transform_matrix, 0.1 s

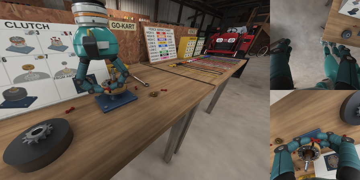R 381 -165 86, 0 -1 -100, 49 87 -1, 18, tips 0 -20 129, 12 12 129, -12 20 131. L 445 356 426, 0 -1 -100, 0 -100 1, 126, tips 0 75 145, 12 -74 147, -12 -74 147. Base. Head -46 30. Camera 171 -65 213, 60 -62 -50, -72 -70 0
right matrix: -0.872 0.490 -0.003 0.381 0.490 0.872 -0.012 -0.165 -0.003 -0.012 -1.000 0.086; gripper: 0.018; thumb: 0.000 -0.020 0.129; index: 0.012 0.012 0.129; middle: -0.012 0.020 0.131
left matrix: 1.000 0.000 0.003 0.445 0.000 -1.000 -0.005 0.356 0.003 0.005 -1.000 0.426; gripper: 0.126; thumb: 0.000 0.075 0.145; index: 0.012 -0.074 0.147; middle: -0.012 -0.074 0.147
base: 0.000 0.000 0.000
head: -0.801 0.519

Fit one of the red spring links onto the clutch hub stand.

right matrix: -0.750 0.662 -0.005 0.403 0.662 0.750 -0.011 -0.188 -0.003 -0.011 -1.000 0.095; gripper: 0.004; thumb: 0.000 -0.015 0.127; middle: -0.012 0.013 0.128
left matrix: 1.000 0.000 0.003 0.445 0.000 -1.000 -0.004 0.355 0.003 0.004 -1.000 0.426
